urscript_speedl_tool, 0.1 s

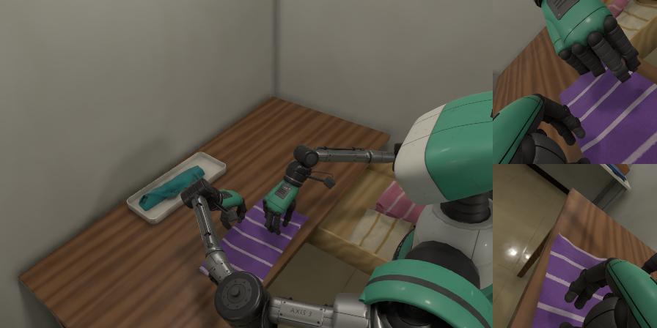R 70 850 770, -4 100 -4, -73 -5 -69, 23, tips 15 28 124, 24 65 125, 6 66 125, -10 40 66, -21 39 59. L -70 841 785, -2 100 6, -66 3 -75, 22, tips 15 -28 124, 24 -66 125, 6 -65 125, -10 -40 66, -21 -39 59. Base. Camera 1708, -2 62 78, 100 4 0

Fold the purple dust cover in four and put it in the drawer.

speedl(in_tool([-0.020, 0.076, 0.028, 0.17, 0.00, -0.45]), a=5) # right
rq_move(194) # right
set_thumb([0.000, 0.000, 0.000]) # right
set_index([0.000, 0.000, 0.000]) # right
set_middle([0.000, 0.000, 0.000]) # right
set_ring([0.000, 0.000, 0.000]) # right
set_little([0.000, 0.000, 0.000]) # right
speedl(in_tool([-0.059, -0.083, 0.047, -0.09, 0.13, -0.26]), a=5) # left
rq_move(195) # left
set_thumb([0.000, 0.000, 0.000]) # left
set_index([0.000, 0.000, 0.000]) # left
set_middle([0.000, 0.000, 0.000]) # left
set_ring([0.000, 0.000, 0.000]) # left
set_little([0.000, 0.000, 0.000]) # left
set_base([0.000, 0.000, 0.00])
